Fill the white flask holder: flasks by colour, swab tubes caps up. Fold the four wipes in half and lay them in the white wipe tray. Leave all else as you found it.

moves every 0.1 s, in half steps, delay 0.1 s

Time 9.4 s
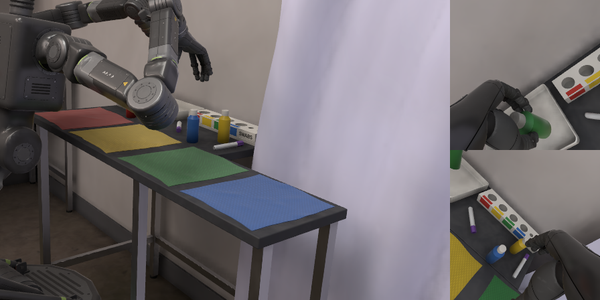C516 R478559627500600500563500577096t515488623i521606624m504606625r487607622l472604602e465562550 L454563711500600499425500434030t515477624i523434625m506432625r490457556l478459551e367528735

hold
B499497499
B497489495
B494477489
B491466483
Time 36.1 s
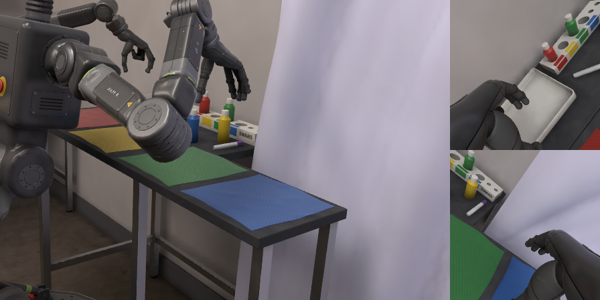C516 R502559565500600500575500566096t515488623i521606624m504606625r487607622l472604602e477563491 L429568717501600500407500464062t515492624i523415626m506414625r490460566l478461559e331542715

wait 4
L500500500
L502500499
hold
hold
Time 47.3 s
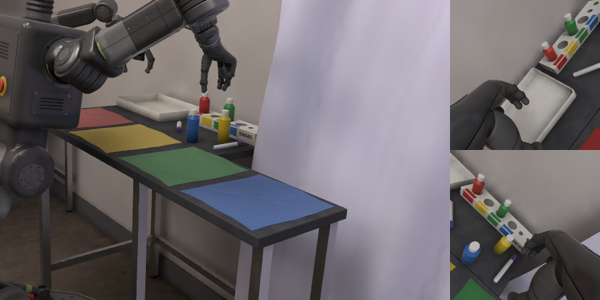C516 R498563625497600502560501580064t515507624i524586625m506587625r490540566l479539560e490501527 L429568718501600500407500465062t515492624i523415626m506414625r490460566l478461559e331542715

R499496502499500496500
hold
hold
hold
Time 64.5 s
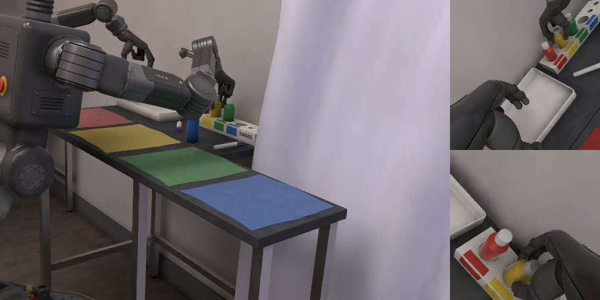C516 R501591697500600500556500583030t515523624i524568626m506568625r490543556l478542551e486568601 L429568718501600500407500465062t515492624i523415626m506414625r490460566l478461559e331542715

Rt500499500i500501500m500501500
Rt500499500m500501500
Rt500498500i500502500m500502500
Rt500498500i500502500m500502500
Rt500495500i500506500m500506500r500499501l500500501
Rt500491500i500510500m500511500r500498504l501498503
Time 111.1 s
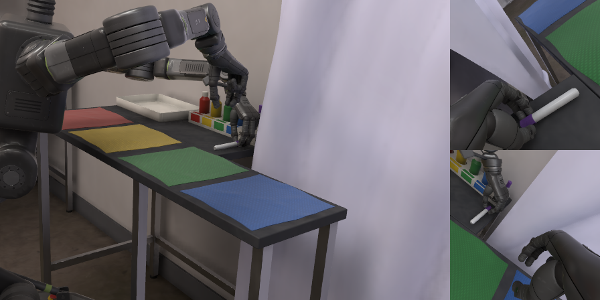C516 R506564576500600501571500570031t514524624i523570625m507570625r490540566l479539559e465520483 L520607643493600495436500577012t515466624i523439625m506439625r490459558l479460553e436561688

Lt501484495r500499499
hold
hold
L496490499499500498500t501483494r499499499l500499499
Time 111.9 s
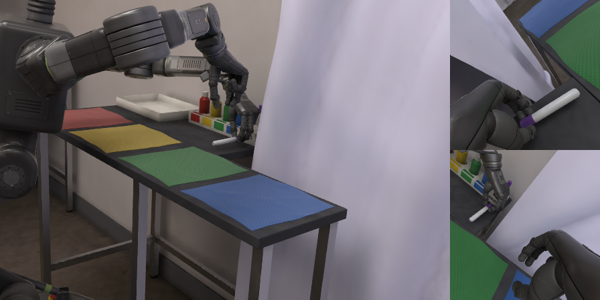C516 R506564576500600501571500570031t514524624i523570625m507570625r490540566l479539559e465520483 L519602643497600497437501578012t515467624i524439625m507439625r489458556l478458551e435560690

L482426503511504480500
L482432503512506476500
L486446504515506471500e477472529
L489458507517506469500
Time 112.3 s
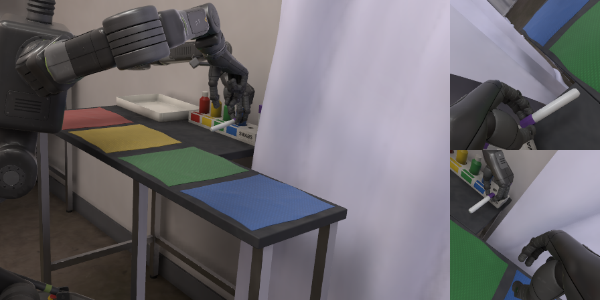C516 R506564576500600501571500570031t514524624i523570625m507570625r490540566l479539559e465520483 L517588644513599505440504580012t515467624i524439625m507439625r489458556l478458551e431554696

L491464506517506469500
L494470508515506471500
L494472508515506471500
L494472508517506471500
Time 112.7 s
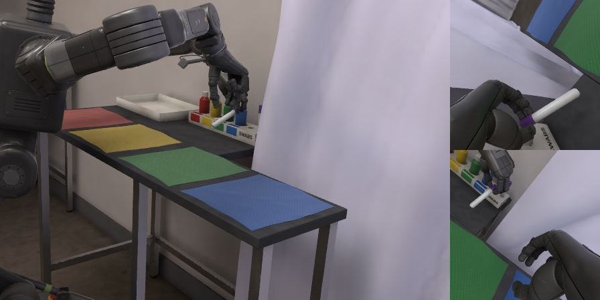C516 R506564576500600501571500570031t514524624i523570625m507570625r490540566l479539559e465520483 L517581645534593516445506583012t515467624i524439625m507439625r489458556l478458551e426551702

L494474508517506469500
L496474507517506469500
L494476508517506471500
L496474507517506471500
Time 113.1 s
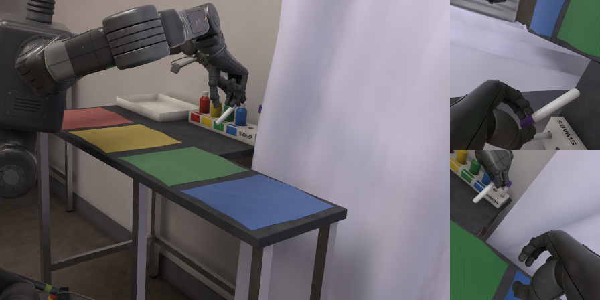C516 R506564576500600501571500570031t514524624i523570625m507570625r490540566l479539559e465520483 L517576647554581524450508586012t515467624i524439625m507439625r489458556l478458551e422550706

L496476509517506469500e479500516
L499478511517506469500
L499482513517506469500
L501486512515506471500
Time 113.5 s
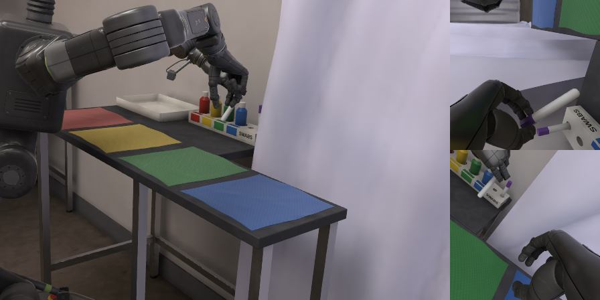C516 R506564576500600501571500570031t514524624i523570625m507570625r490540566l479539559e465520483 L517571649571564531455507589012t515467624i524439625m507439625r489458556l478458551e417550709

L504488515517506469500
L507492517517506469500
L508496521517506469500
L512500522517506469500
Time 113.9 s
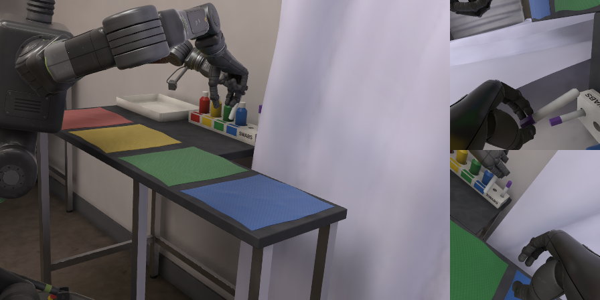C516 R506564576500600501571500570031t514524624i523570625m507570625r490540566l479539559e465520483 L519568652584543534460506592012t515467624i524439625m507439625r489458556l478458551e414555711

L514502523517506469500
L517506526517506471500
L518508528515506471500
L522516529512504476500
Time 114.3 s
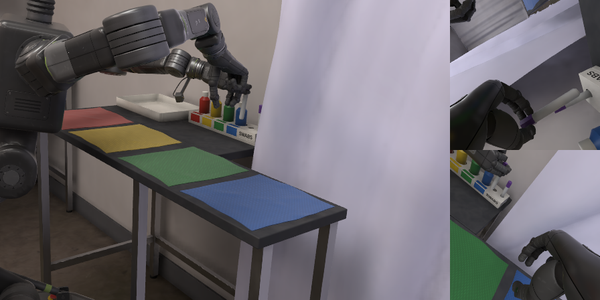C516 R506564576500600501571500570031t514524624i523570625m507570625r490540566l479539559e466520483 L523568657592520533465502594012t515467624i524439625m507439625r489458556l478458551e410562712

L526524528510504483500
L522522521
L514514515
L506504507
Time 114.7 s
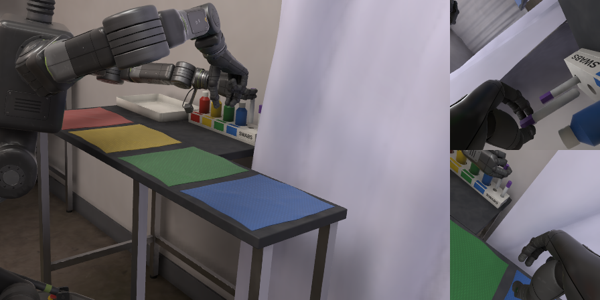C516 R506564576500600501571500570031t514524624i523570625m507570625r490540566l479539559e466520483 L528572662594509532468500595012t515467624i524439625m507439625r489458556l478458551e408569710

hold
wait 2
L496500501
L497502503
L497504503
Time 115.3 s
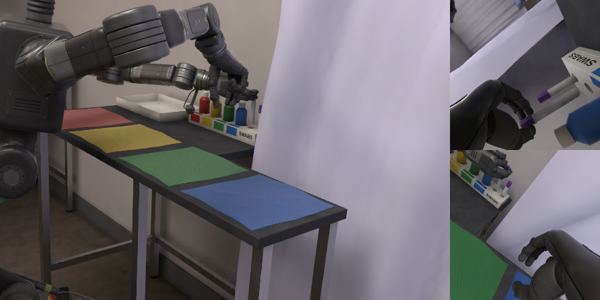C516 R506564576500600501571500570031t514524624i523570625m507570625r490540566l479539559e465520483 L529573663594509532468500595012t515467624i524439625m507439625r489458556l478458551e409570710

L497504505
L497506505
L497506505
L497504503
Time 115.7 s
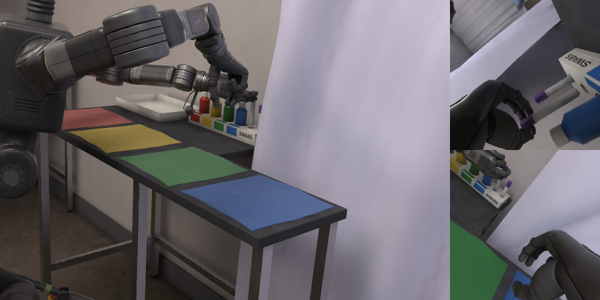C516 R506564576500600501571500570031t514524624i523570625m507570625r490540566l479539559e465520483 L528575664594509532468500595012t515467624i524439625m507439625r489458556l478458551e408570710

L497502503
hold
hold
hold
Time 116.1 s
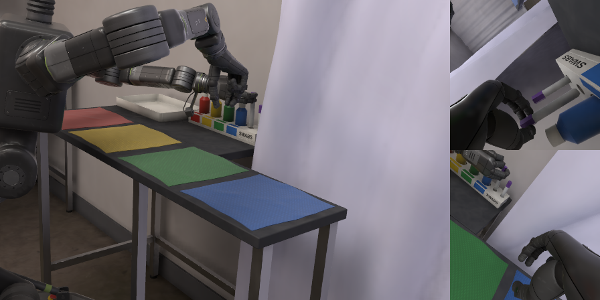C516 R506564576500600501571500570031t514524624i523570625m507570625r490540566l479539559e465520483 L528576664594509532468500595012t515467624i524439625m507439625r489458556l478458551e407571710

hold
L498500499
L498502499
L498504499
L498506501
L498506501
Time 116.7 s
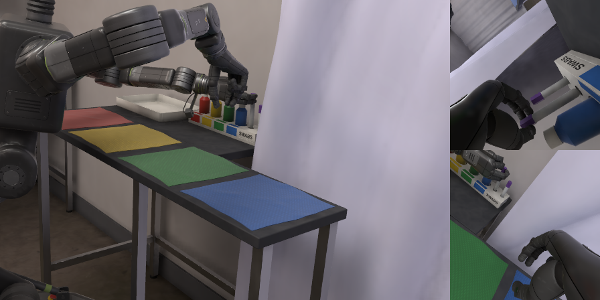C516 R506564576500600501571500570031t514524624i523570625m507570625r490540566l479539559e466520483 L528577664594509532468500595012t515467624i524439625m507439625r489458556l478458551e407572710

L498506501
L498506501
L498506501
L498506499
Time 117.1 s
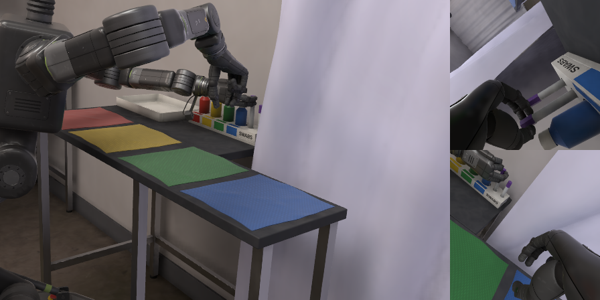C516 R506564576500600501571500570031t514524624i523570625m507570625r490540566l479539559e466520483 L528578664594509532468500595012t515467624i524439625m507439625r489458556l478458551e407573709

L498506499
L498506501
L498504501
L498502501
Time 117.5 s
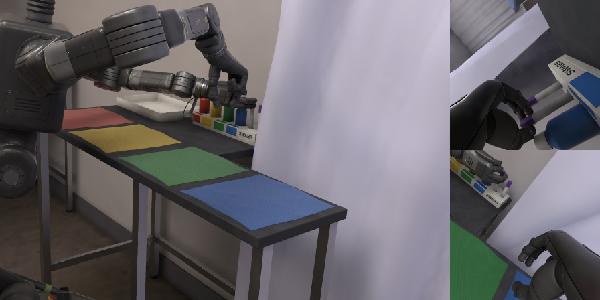C516 R506564576500600501571500570031t514524624i523570625m507570625r490540566l479539559e466520483 L528580664594509532468500595012t515467624i524439625m507439625r489458556l478458551e407575709

L498500499i499507498m499510496r500499500
hold
hold
L498498501
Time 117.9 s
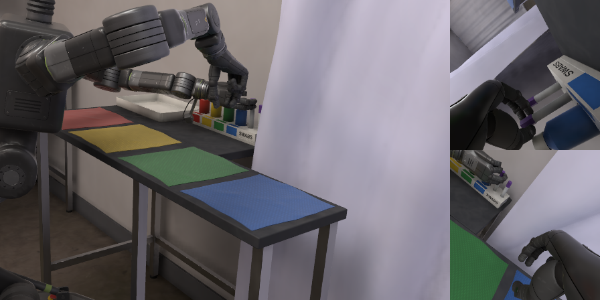C516 R506564576500600501571500570031t514524624i523570625m507570625r490540566l479539559e466520483 L528581664594509532468500595012t515466624i524439625m506440625r490457556l478458551e407575709

hold
Lt500488496i499505498m499507497
Lt500496499i500502500m500503499
Lt500501500i500499500m500499500
Lt500501500i500499500
Lt500501500i500498500m500498500
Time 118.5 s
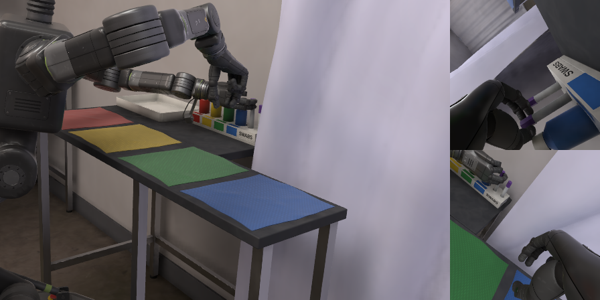C516 R506564576500600501571500570031t514524624i523570625m507570625r490540566l479539559e466520483 L528581664594509532468500595014t515468624i524438625m506439626r490457556l478458551e407575709

Lt500502500i500497500m500498500
Lt500503500i500496500m500496500
Li500498500
Lt500502500r500500503l500501501
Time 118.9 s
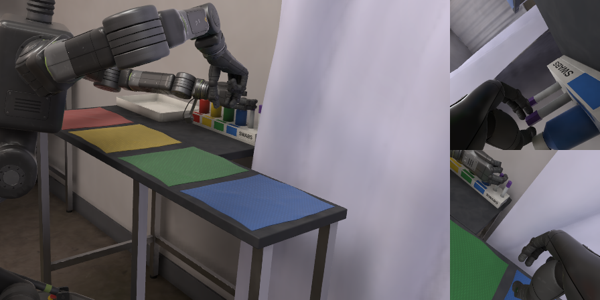C516 R506564576500600501571500570031t514524624i523570625m507570625r490540566l479539559e466520483 L528581664594509532468500595019t515470624i524435625m506436626r490457556l478458551e407575709

Lr500501504l501502505
Lt500501500r501504505l501502507
Lr500502506
Lr500500504l500500503
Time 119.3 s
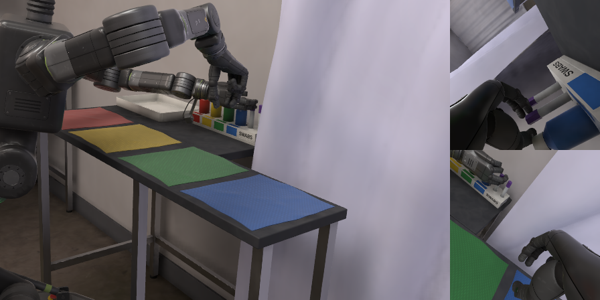C516 R506564576500600501571500570031t514524624i523570625m507570625r490540566l479539559e466520483 L528581664594509532468500595023t515472624i524434625m506434626r490458560l478460555e407575709

Lr500499503l500500502
Lr500500502
hold
Lr500501501l500501501
L493492498r500500501
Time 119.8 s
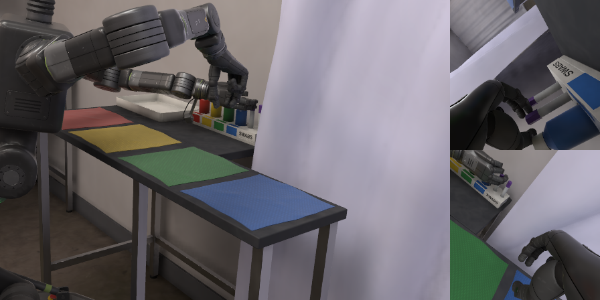C516 R506564576500600501571500570031t514524624i523570625m507570625r490540566l479539559e466520483 L528581664594509532468500595023t515472624i524434625m506434626r490460565l478460559e407575709

L487484497r500500501
L476470494496496501500l501500500
L467462492493494504500
L458466490486488508500
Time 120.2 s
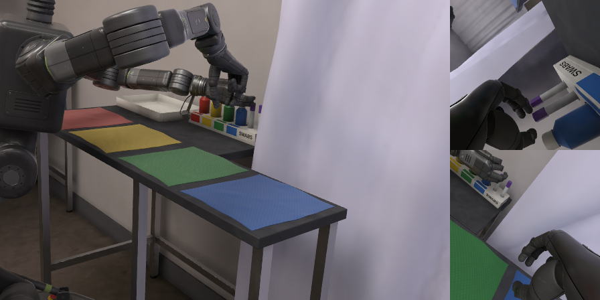C516 R506564576500600501571500570031t514524624i523570625m507570625r490540566l479539559e466520483 L525577663594510533466502594023t515472624i524434625m506434626r490460566l479461560e406574710

L456474491480484511500
L454482489477480514500
L454484491475480515500
L456486491475480515500
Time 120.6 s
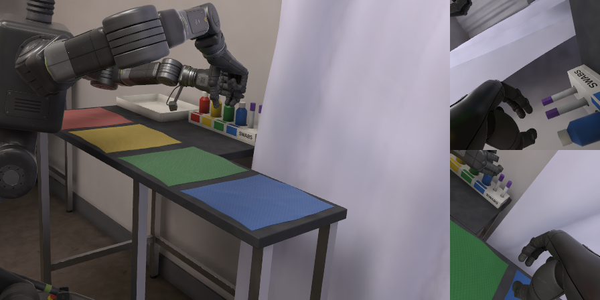C516 R506564576500600501571500570031t514524624i523570625m507570625r490540566l479539559e465520483 L516573661588523542455511589023t515472624i524434625m506434626r490460566l479461559e403574711

L459486492475480515500e506498498
L461488492475480515500
L463490493475480515500
L467492492475480517500
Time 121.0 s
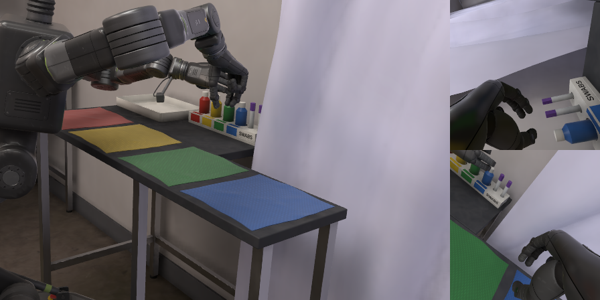C516 R506564576500600501571500570031t514524624i523570625m507570625r490540566l479539559e466520483 L507571660578540548442521578023t515472624i524434625m506434626r490460566l479461559e403575711

L469494494475480517500
L470494496477480514500
L470496496477478514500
L472498495477478514500
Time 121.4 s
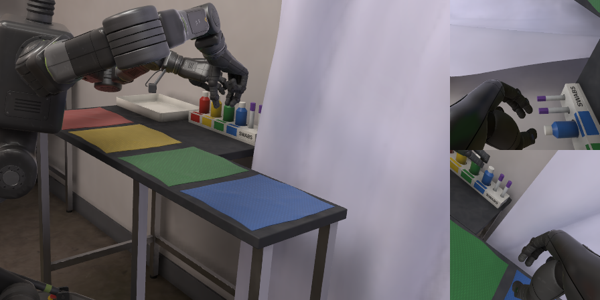C516 R506564576500600501571500570031t514524624i523570625m507570625r490540566l479539559e466520483 L501571659566557549429526565023t515472624i524434625m506434626r490460566l479461559e406575709

L474500495475480515500
L474500496475480515500
L477502498475480517500
L477502500477480516500
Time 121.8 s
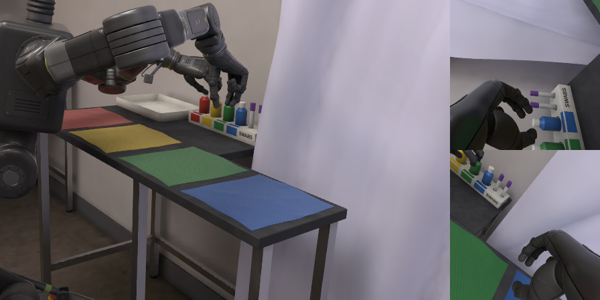C516 R506564576500600501571500570031t514524624i523570625m507570625r490540566l479539559e466520483 L495572658552572546417528548023t515472624i524434625m506434626r490460566l479461559e410576707

L477502498477480514500
L475502498475480515500
L477504498475480515500
L477504500475480515500
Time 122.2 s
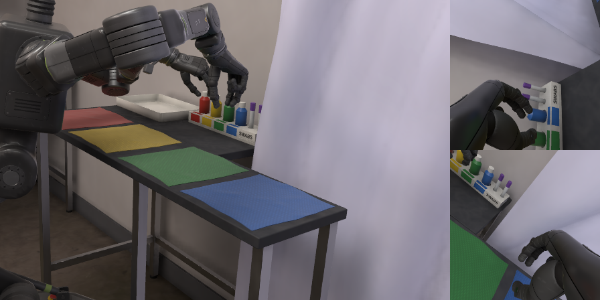C516 R506564576500600501571500570031t514524624i523570625m507570625r490540566l479539559e466520483 L490574657537584539409526531023t515472624i524434625m506434626r490460566l479461559e413577704

L477504500475480517500
L475504498475480517500
L475504498477480514500
L477504500477480514500e505500495
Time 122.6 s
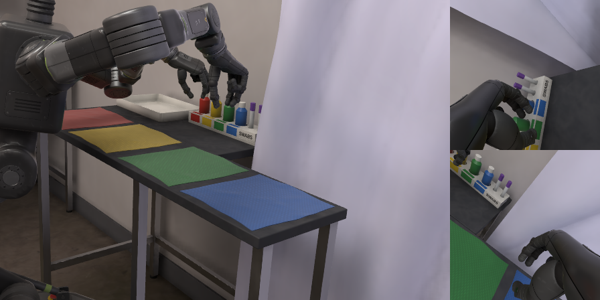C516 R506564576500600501571500570031t514524624i523570625m507570625r490540566l479539559e466520483 L485576656522594527403519514023t515472624i524434625m506434626r490460566l479461559e415578702

L477504500477480514500e501490504
L477504500475480515500e497482511
L475506500475480515500e494480516
L478504502477482514500e492478517
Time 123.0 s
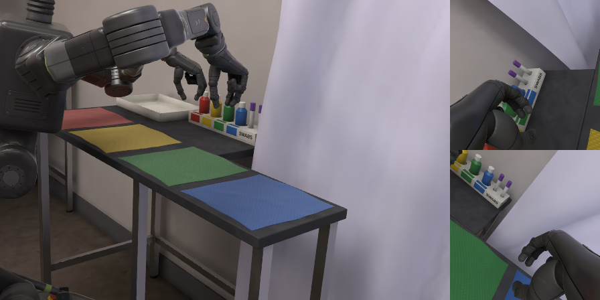C516 R506564576500600501571500570031t514524624i523570625m507570625r490540566l479539559e466520483 L480577656510599512401510497023t515472624i524434625m506434626r490460566l479461559e415577703

L480504501483486513500e490478517
L486500502488490509500e491480515
L490500501491492506500e492486510
Le496492507
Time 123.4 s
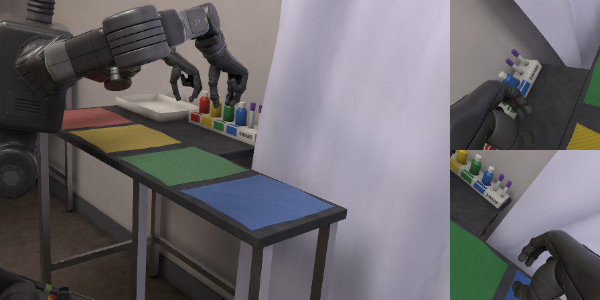C516 R506564576500600501571500570031t514524624i523570625m507570625r490540566l479539559e466520483 L476578655501600501401501487023t515472624i524434625m506434626r490460566l479461559e413572706

hold
hold
hold
L498498501 B499500501
B494500509
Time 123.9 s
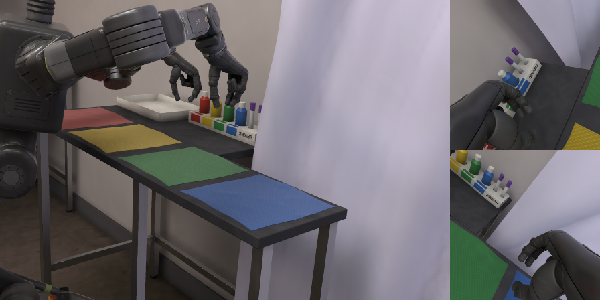C516 R506564576500600501571500570031t514524624i523570625m507570625r490540566l479539559e466520483 L476578655500600500401500486023t515472624i524434625m506434626r490460566l479461559e413571707

B484501525
B473501542
B464501555
L492494500499500498500 B459500563
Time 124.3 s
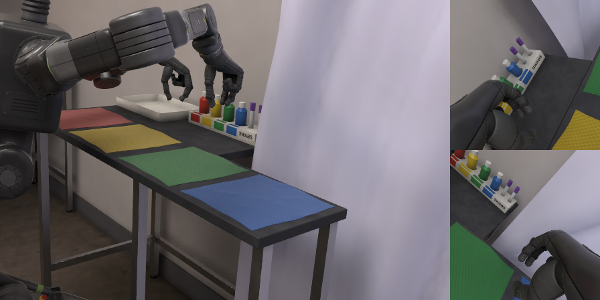C516 R501565583499600501566500575031t514524624i523570625m507570625r490540566l479539559e466520487 L466579660499600500402499479023t515472624i524434625m506434626r490460566l479461559e398571707

B457500565
B458500564
B464501556
B471501545
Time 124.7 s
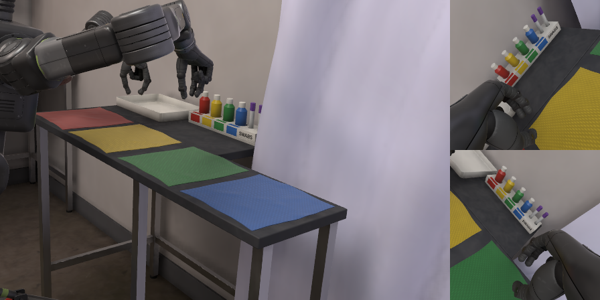C516 R481564599500600501550500586031t514524624i523570625m507570625r490540566l479539559e466520499 L432578668500600500408500461023t515472624i524434625m506434626r490460566l479461559e358571702

B482500528
B493500511
hold
hold
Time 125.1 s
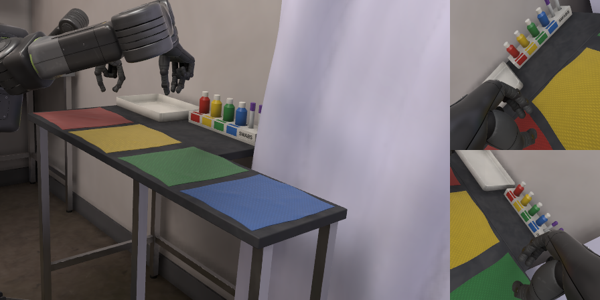C516 R470564606500600501542499591031t514524624i523570625m507570625r490540566l479539559e466520505 L415578670501600500412501452023t515472624i524434625m506434626r490460566l479461559e339571697

hold
hold
hold
hold
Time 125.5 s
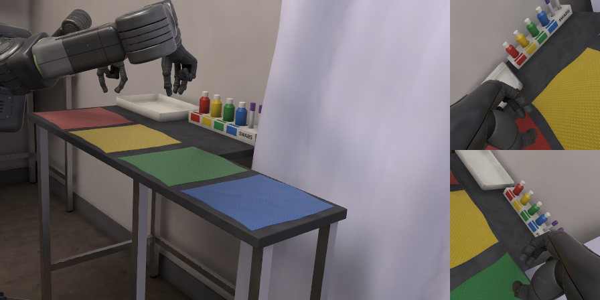C516 R472564606500600500542500591031t514524624i523570625m507570625r490540566l479539559e466520505 L417578671500600500412500452023t515472624i524434625m506434626r490460566l479461559e339571697

hold
hold
Le493484506
Le482458517
